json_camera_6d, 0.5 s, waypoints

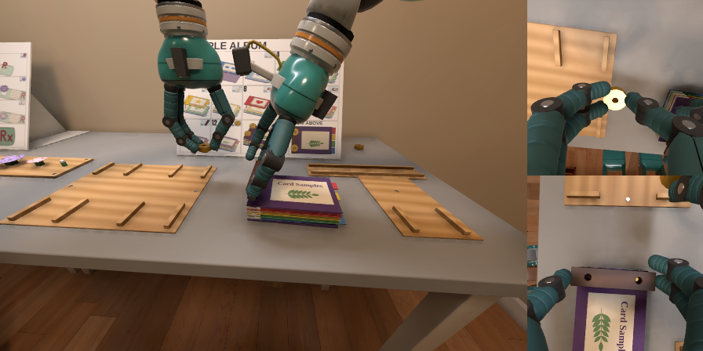R -10 -13 268, -43 76 49, 1 -54 84, 82, tips 0 -54 146, 12 41 147, -12 49 147. L -106 -59 313, -1 87 50, 100 0 1, 15, tips 0 19 145, 12 -13 146, -12 -14 146. Base. Head -3 30. Camera 189, 0 -87 -50
{"right": {"position": [-0.010, -0.013, 0.268], "rotation": [-0.903, -0.367, -0.224, 0.007, -0.535, 0.845], "gripper": 0.082, "thumb": [0.000, -0.054, 0.146], "index": [0.012, 0.041, 0.147], "middle": [-0.012, 0.049, 0.147]}, "left": {"position": [-0.106, -0.059, 0.313], "rotation": [-0.003, -0.495, 0.869, 1.000, 0.003, 0.005], "gripper": 0.015, "thumb": [0.000, 0.019, 0.145], "index": [0.012, -0.013, 0.146], "middle": [-0.012, -0.014, 0.146]}, "base": [0.000, 0.000, 0.000], "head": [-0.052, 0.522]}

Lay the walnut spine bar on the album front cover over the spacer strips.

{"right": {"position": [-0.010, -0.009, 0.270], "rotation": [-0.902, -0.369, -0.225, 0.008, -0.536, 0.844], "gripper": 0.067, "thumb": [0.000, -0.049, 0.146], "index": [0.012, 0.042, 0.147], "middle": [-0.012, 0.041, 0.147]}, "left": {"position": [-0.107, -0.059, 0.313], "rotation": [0.003, -0.497, 0.867, 1.000, 0.005, -0.001], "gripper": 0.001, "thumb": [0.000, 0.013, 0.143], "index": [0.012, -0.009, 0.144], "middle": [-0.012, -0.008, 0.144]}, "base": [0.000, 0.001, 0.001], "head": [-0.052, 0.522]}
